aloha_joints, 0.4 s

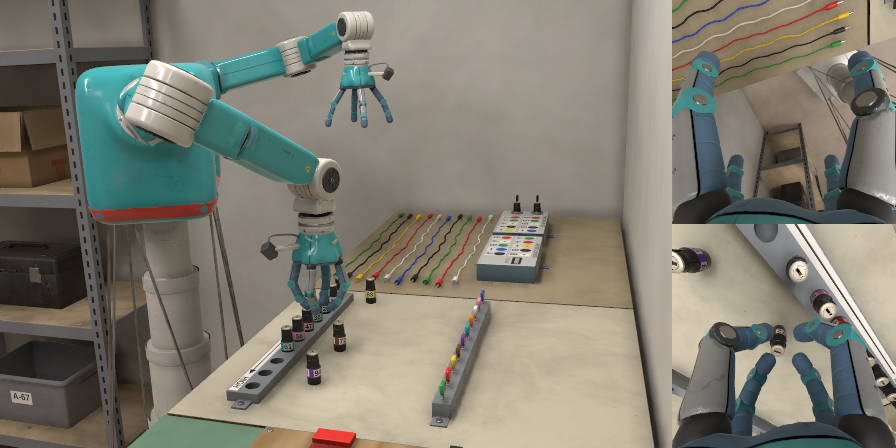R joints 32 96 -59 127 78 -63 -23, 290 -437 89, -2 0 -100, 39 92 -1, 28, tips 0 -21 123, 20 0 122, 0 20 122, -20 0 122. L joints 94 41 -64 90 -80 101 -19, 459 108 341, 0 0 -100, 0 -100 0, 126, tips 0 73 123, 73 0 123, 0 -73 123, -73 0 123. Torso joints 516. Base. Camera 185 -1582 498, 12 97 -23, 99 -13 -5
[1.639, 0.715, -1.114, 1.577, -1.394, 1.770, -0.339, 1.00, 0.000, 0.073, 0.123, 0.073, 0.000, 0.123, 0.000, -0.073, 0.123, -0.073, 0.000, 0.123, 0.552, 1.673, -1.031, 2.209, 1.369, -1.100, -0.408, 0.22, 0.000, -0.021, 0.123, 0.020, 0.000, 0.122, 0.000, 0.020, 0.122, -0.020, 0.000, 0.122, 0.516, 0.000, 0.000, 0.000]

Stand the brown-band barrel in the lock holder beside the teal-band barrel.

[1.639, 0.715, -1.114, 1.578, -1.393, 1.770, -0.339, 1.00, 0.000, 0.073, 0.123, 0.073, 0.000, 0.123, 0.000, -0.073, 0.123, -0.073, 0.000, 0.123, 0.581, 1.558, -1.007, 2.098, 1.365, -1.169, -0.029, 0.24, 0.000, -0.022, 0.123, 0.023, 0.000, 0.123, 0.000, 0.022, 0.123, -0.022, 0.000, 0.123, 0.516, 0.000, 0.000, 0.000]
